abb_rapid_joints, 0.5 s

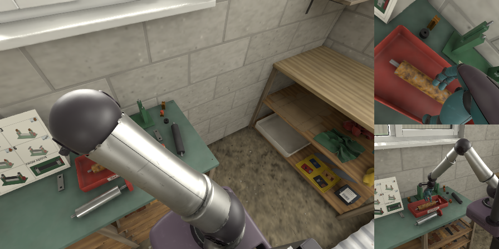R joints -43 44 -18 97 -1 25 32, 505 239 98, -31 -5 -95, 95 -1 -31, 56, tips 15 11 124, 24 82 126, 6 82 125, -10 41 62, -22 40 57. Torso joints 763. Base. Camera 10 119 803, 55 -30 -78, -47 -88 0
MoveAbsJ [-43.4,43.6,-17.5,97.4,-0.8,25.2,32.0], vmax, fine, tool0;
g_MoveTo 55.7;
Set_thumb [15.3,11.3,124.2];
Set_index [24.1,82.0,125.5];
Set_middle [6.2,82.1,125.4];
Set_ring [-10.4,40.9,62.3];
Set_little [-22.0,40.1,57.2];
Set_torso [762.9];
Set_base [0.0,0.0,0.0];

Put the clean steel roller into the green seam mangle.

MoveAbsJ [-63.2,39.3,-22.4,107.4,-2.2,23.3,45.2], vmax, fine, tool0;
g_MoveTo 55.4;
Set_thumb [15.1,11.2,124.2];
Set_index [24.0,82.6,125.5];
Set_middle [6.1,81.9,125.3];
Set_ring [-10.4,41.0,65.3];
Set_little [-20.9,39.8,58.8];
